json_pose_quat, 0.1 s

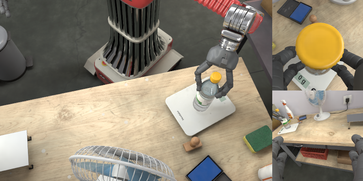R 511 -32 251, 21 92 -33, 93 -29 -21, 126, tips 18 -74 147, 18 74 147, -18 74 147, -18 -74 147. L 294 621 149, 56 20 -80, 34 -94 0, 45, tips 19 31 146, 18 -31 146, -18 -31 146, -18 31 146. Camera 739 707 940, -32 -30 -90, -68 73 0
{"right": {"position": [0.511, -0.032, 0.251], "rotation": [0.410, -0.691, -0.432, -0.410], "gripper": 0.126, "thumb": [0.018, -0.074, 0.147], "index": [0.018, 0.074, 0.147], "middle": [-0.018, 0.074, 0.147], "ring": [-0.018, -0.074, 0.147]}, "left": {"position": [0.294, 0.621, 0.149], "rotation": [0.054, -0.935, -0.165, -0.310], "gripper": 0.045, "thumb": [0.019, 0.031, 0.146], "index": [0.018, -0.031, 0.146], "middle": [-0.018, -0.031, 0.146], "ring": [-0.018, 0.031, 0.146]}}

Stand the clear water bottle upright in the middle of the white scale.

{"left": {"position": [0.294, 0.621, 0.146], "rotation": [0.054, -0.935, -0.165, -0.309], "gripper": 0.031, "thumb": [0.018, 0.013, 0.141], "index": [0.018, -0.005, 0.138], "middle": [-0.018, -0.005, 0.138], "ring": [-0.018, 0.004, 0.137]}}
